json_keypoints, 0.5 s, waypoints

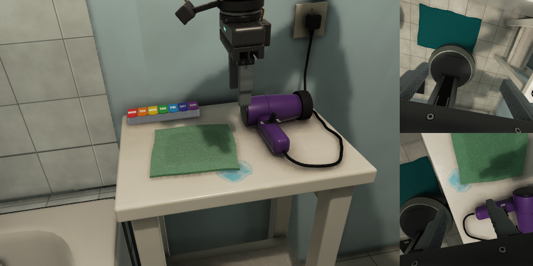R 436 -545 168, -1 -2 -100, -4 -100 2, 60. L 452 -74 352, 0 0 -100, 0 -100 0, 110. Camera 577 -42 400, -11 -85 -52, -99 16 -5
{"right": {"points": [437.4, -541.8, 287.8, 437.8, -504.7, 166.9, 434.9, -584.5, 168.8]}, "left": {"points": [451.8, -74.4, 471.6, 451.7, -139.3, 351.5, 451.9, -9.3, 351.6]}}

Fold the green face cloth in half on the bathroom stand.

{"right": {"points": [521.8, -556.9, 183.7, 524.6, -524.3, 61.5, 517.4, -603.8, 66.3]}, "left": {"points": [451.4, -73.6, 471.6, 451.3, -138.5, 351.6, 451.5, -8.5, 351.7]}}
